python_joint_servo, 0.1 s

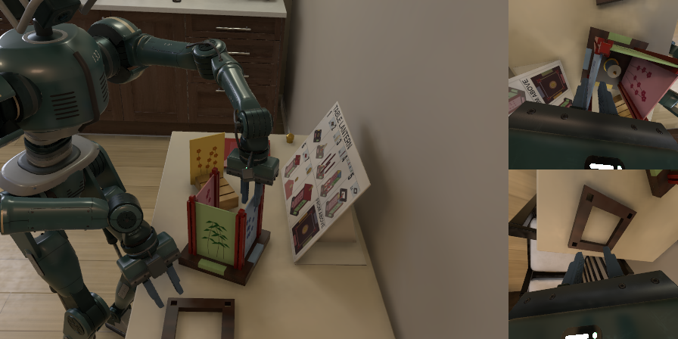R joints 87 51 -99 97 -109 62 -102, 554 -245 126, 38 6 -93, 39 89 22, 36. L joints 99 3 -106 49 -73 85 -39, 588 39 197, 0 1 -100, -99 -13 0, 19. Torso joints 415. Base. Camera 981 -742 895, -37 73 -57, 88 48 5
right.servo_j([1.516, 0.891, -1.720, 1.698, -1.897, 1.087, -1.786])
right.gripper.move(0.036)
left.servo_j([1.722, 0.056, -1.858, 0.848, -1.279, 1.476, -0.683])
left.gripper.move(0.019)
torso.move(0.415)
base.move(0.000, 0.000, 0.000)

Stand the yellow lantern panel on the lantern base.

right.servo_j([1.516, 0.891, -1.720, 1.699, -1.898, 1.088, -1.785])
left.servo_j([1.787, 0.167, -1.842, 1.050, -1.278, 1.481, -0.657])
left.gripper.move(0.024)
